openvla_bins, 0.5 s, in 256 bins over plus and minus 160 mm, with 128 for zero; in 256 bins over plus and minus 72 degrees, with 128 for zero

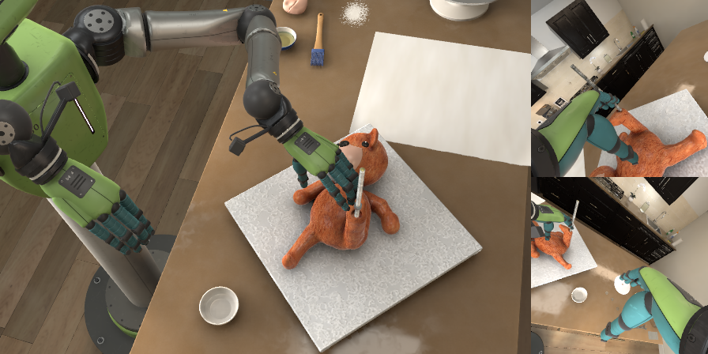R -234 64 883, 8 53 84, 88 37 -31, 96, tips 15 -12 123, 21 106 124, 4 106 125, -13 107 122, -28 104 102. L 117 32 1110, 33 68 66, -66 -33 67, 96, tips 15 12 123, 21 -106 124, 4 -104 126, -13 -107 122, -28 -104 102. Camera 1183, -8 -53 -84

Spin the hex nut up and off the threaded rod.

128 128 128 128 128 128 255 128 128 128 128 128 128 128 128 128 128 128 128 128 128 128 114 139 124 128 128 128 255 128 128 128 128 128 128 128 126 128 128 128 128 128 128 128
